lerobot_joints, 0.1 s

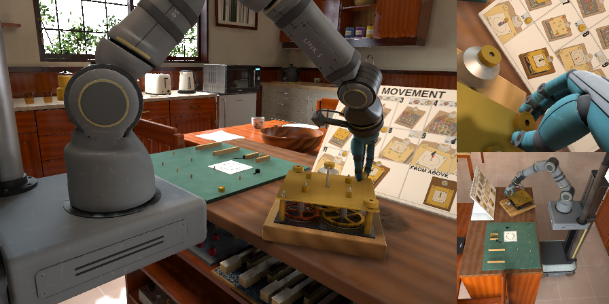R joints 26 32 -5 100 57 29 -88, 526 -184 97, 0 -4 -100, 98 20 0, 19, tips 11 19 104, 20 50 105, 5 50 105. Torso joints 594. Base. Camera -145 -499 323, 65 71 -26, 74 -67 1
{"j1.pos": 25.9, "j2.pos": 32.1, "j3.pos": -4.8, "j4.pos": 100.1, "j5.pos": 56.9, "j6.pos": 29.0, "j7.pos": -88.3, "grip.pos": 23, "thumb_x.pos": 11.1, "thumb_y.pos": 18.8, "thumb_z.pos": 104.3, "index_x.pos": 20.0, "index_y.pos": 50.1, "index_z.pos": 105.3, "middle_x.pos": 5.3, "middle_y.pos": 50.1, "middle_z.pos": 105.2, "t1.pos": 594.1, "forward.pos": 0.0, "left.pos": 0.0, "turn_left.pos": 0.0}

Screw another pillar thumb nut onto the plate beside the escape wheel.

{"j1.pos": 6.2, "j2.pos": 29.6, "j3.pos": -20.2, "j4.pos": 106.8, "j5.pos": 53.2, "j6.pos": 12.8, "j7.pos": -54.0, "grip.pos": 2, "thumb_x.pos": 14.4, "thumb_y.pos": 35.9, "thumb_z.pos": 100.4, "index_x.pos": 18.1, "index_y.pos": 40.6, "index_z.pos": 102.3, "middle_x.pos": 4.6, "middle_y.pos": 42.7, "middle_z.pos": 101.5, "t1.pos": 594.0, "forward.pos": 0.0, "left.pos": -0.1, "turn_left.pos": 0.0}
